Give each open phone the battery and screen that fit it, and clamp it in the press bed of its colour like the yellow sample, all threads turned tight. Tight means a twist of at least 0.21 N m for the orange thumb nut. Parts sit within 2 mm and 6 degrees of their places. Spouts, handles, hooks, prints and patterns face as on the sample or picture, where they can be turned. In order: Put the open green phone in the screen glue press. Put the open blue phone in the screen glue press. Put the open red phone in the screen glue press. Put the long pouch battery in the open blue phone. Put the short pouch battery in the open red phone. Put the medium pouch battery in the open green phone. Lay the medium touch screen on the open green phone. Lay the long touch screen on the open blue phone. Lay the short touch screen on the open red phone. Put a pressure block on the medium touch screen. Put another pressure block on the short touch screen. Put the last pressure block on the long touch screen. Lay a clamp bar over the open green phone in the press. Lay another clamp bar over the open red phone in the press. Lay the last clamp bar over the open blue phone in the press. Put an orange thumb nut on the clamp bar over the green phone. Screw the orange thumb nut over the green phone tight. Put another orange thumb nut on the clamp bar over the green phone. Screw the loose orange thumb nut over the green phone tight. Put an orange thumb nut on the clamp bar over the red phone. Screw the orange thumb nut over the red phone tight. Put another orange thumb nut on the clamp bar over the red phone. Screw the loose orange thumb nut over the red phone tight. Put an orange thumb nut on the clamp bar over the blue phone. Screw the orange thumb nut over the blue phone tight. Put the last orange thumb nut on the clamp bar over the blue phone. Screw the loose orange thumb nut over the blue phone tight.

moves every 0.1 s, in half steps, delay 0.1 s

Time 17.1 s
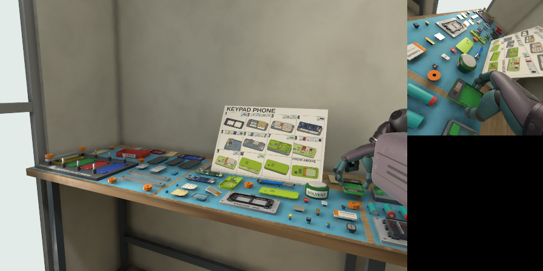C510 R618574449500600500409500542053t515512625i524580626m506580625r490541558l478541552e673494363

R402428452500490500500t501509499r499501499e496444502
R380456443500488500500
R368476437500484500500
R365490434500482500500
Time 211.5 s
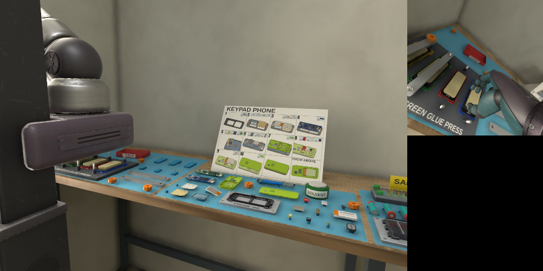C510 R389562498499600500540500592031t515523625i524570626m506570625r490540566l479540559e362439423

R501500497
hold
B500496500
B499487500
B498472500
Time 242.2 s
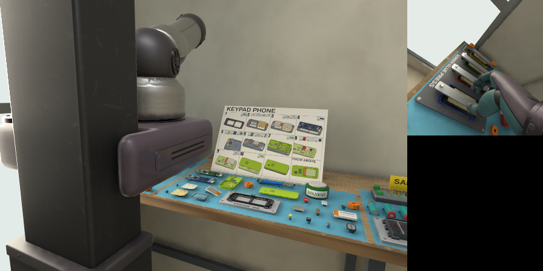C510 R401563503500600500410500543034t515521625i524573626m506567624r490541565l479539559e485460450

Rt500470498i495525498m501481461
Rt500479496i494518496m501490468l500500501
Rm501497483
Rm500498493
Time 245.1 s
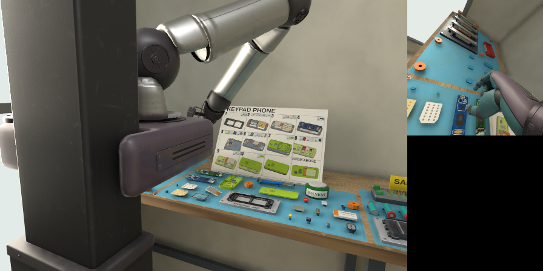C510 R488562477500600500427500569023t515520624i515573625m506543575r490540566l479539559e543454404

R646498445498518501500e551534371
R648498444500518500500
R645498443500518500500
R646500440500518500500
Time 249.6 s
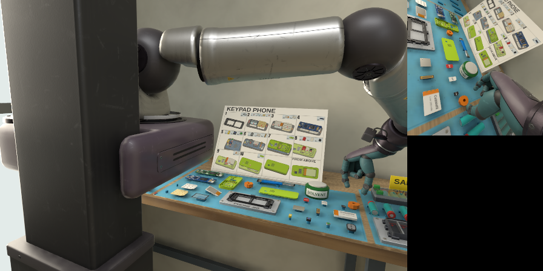C510 R606570425500600500465500594023t515520624i515573625m506543575r490540566l479539559e556486348

R497560497
R497552497
R497538497
R497524499
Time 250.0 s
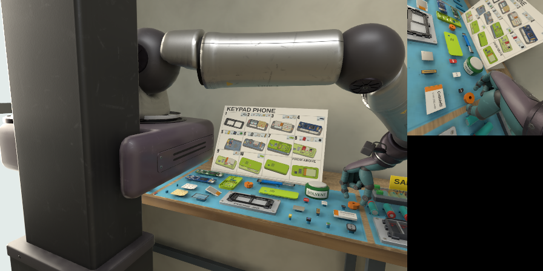C510 R606579425500600500465500594023t515520624i515573625m506543575r490540566l479539559e556491349

R497514499
hold
hold
hold
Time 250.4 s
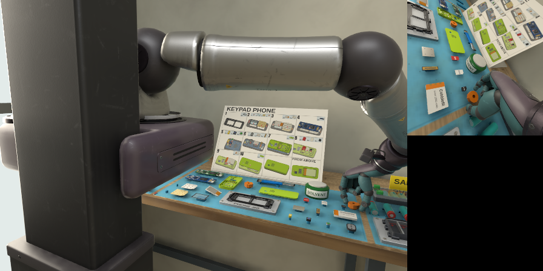C510 R606582425500600500465500594023t515520624i515573625m506543575r490540566l479539559e557494350

hold
Rt500505500i500496500
hold
Rt500505500
Rt500504500i500496500
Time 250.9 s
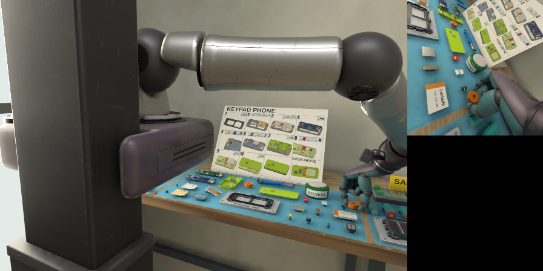C510 R606582425500600500465500594017t515524624i516570625m506543575r490540566l479539559e557494350

Rt500504500
Rt500504500i500496500
Rt500502499i500498499r500500499
Rt501508498i501491498m500500497r500500498l500500498
Rt501515496i502485496r500500497
Rt501516496i502484496m500500497r500500497l500500497
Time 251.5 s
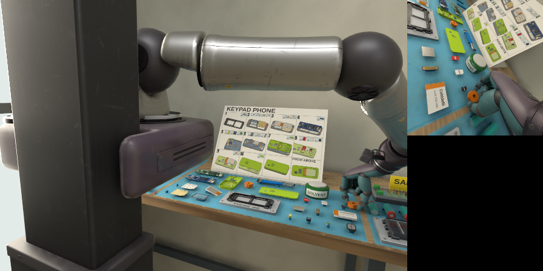C510 R606582425500600500465500594013t515527624i516568625m506543574r490540566l479539559e557494350

Rt501517495m500500497r500500497
Rt502517495m500500497r500500497l501500498
Ri502485495m500500497r500500497l501501498
Rm500500497r500500497l500501498
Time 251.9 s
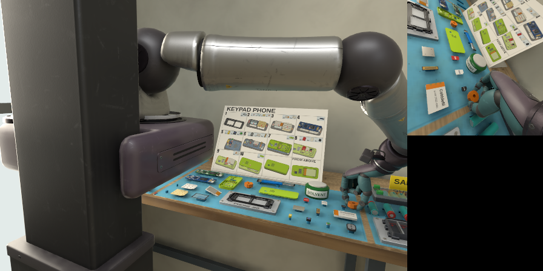C510 R606582425500600500465500594011t514529624i516566625m506544570r490540562l479539556e557494350

hold
Rm500500497r500501497l500500498
R497494499
R497488499t503516496m500500497l500501498
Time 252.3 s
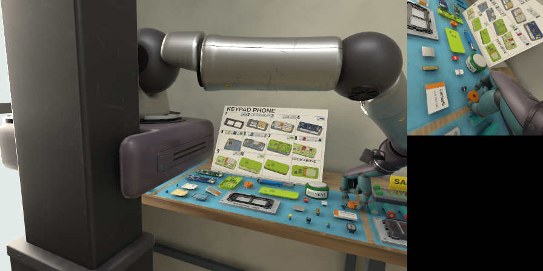C510 R606582425500600500465500594011t514529624i516566625m506544566r490540559l479540553e557494350

R499476498
R499464498i501485496m500501498r499501499e499482492
R493444503e496468486
R483420510e494450483
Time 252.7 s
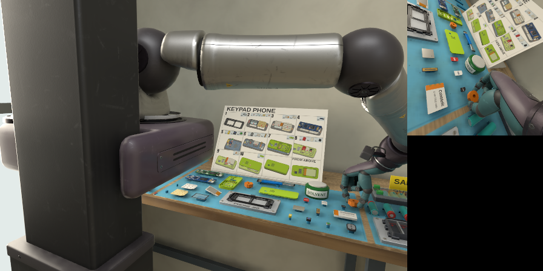C510 R606580425500600500465500594011t515528624i516566625m506544563r490541557l478541552e557492349

R458406523500496500500t503516495r500502499e491432480
R430410540500490500500e492430486
R401432558500486500500e494438496
R385458570498482501500e496454506
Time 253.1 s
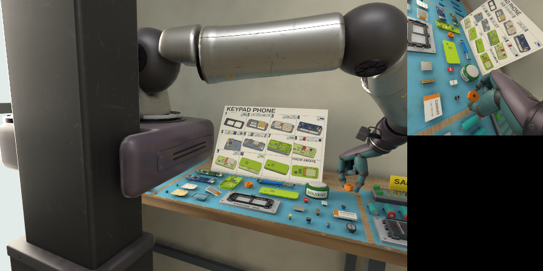C510 R601567427500600500464500593011t515529624i515567625m506545563r490543556l478541551e555483346

R375480577500478500500e499464518
R371490578500476500500e502470530
R369496579500474500500e505476540
R369498579500474500500e506484543
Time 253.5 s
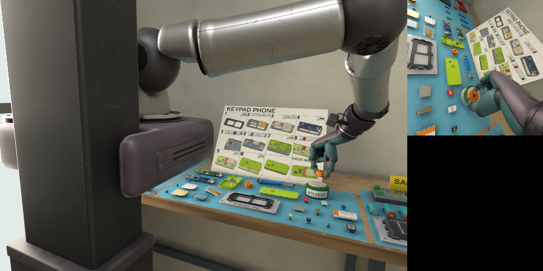C510 R584563439500600500454500589011t516529624i515567625m506545563r490543556l478541551e555476348

R369498579500472500500e508490551
R367498580501472502500e508490560
R367498580501470502500e507490569
R367498580501470502500e506492576
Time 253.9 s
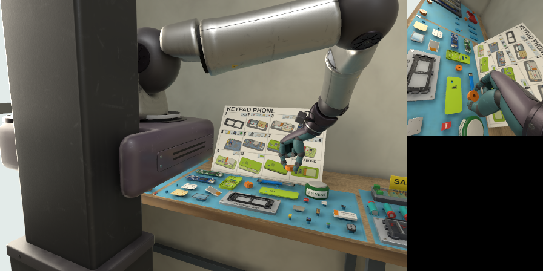C510 R564562451500600500442501581011t516529624i515567625m506545563r490543556l478541551e556474356

R369498579500470500500e504494582
R369498579500470500500
R369498579500470500500
R369498579502470499500
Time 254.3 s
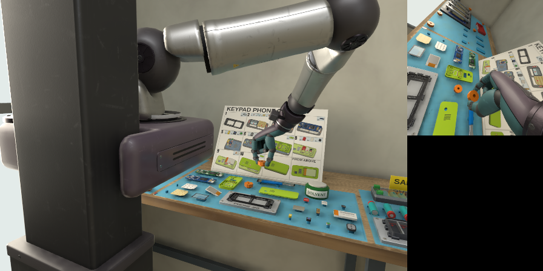C510 R545562464500600499430500571011t516529624i515567625m506545563r490543556l478541551e557473368

R369500579502468499500
R368500577502468499500
R369498579500470500500
R369498579501470502500t501515496i503483495e473518615
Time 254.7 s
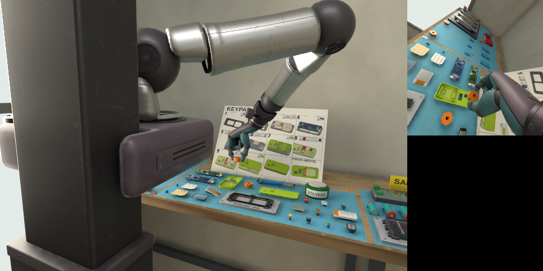C510 R525563476500600500419501558011t516529624i515567625m506545563r490543556l478541551e556472384

R369498579501472502500e467522616
R369498579501472502500e460522615
R368500577500474500500e452522616
R369498579502474499500
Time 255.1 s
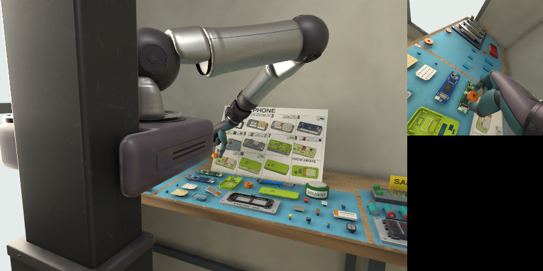C510 R505563489500600499411500545011t515529624i516566625m506545563r490543556l478541551e551475401

R369498579502474499500
R371498578502476499500
R381498572500478500500
R398498560500484500500
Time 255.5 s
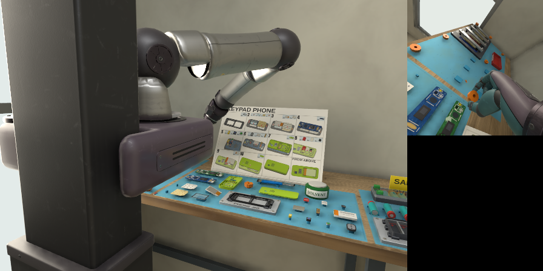C510 R486563501500600500405500532011t515529624i516566625m506545563r490543556l478541551e542478419

R425498543500488500500
R456498524
hold
Rt503516495i501484495
